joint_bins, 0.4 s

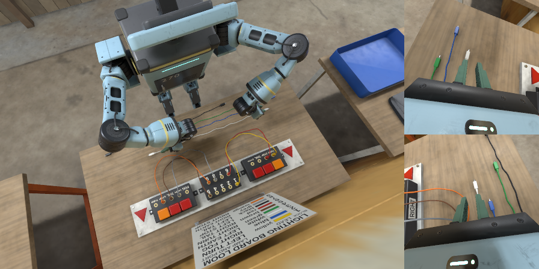R joints 121 19 -124 114 91 -104 7, 378 -224 937, -2 -72 -70, -100 7 -4, 20. L joints 130 37 -137 122 78 -98 -5, 388 351 939, 1 72 -70, 100 3 4, 20. Torso joints 460. Base. Camera 689 -137 1885, -30 13 -95, 40 91 0

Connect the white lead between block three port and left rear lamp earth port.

120 124 113 131 120 129 130 46 116 116 118 126 122 129 133 46 128 128 128 128
